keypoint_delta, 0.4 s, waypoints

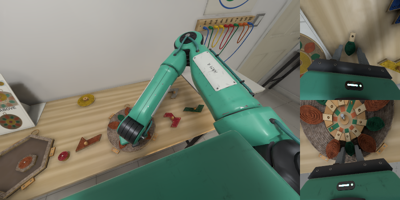R -76 516 190, -8 97 22, 95 0 32, 30. L -899 527 113, 12 99 -3, -23 0 -97, 48. Base. Camera 1343, 0 75 66, 100 0 0

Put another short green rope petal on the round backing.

R501500500484499495512500506 L500500500504500519495500480 B500500500
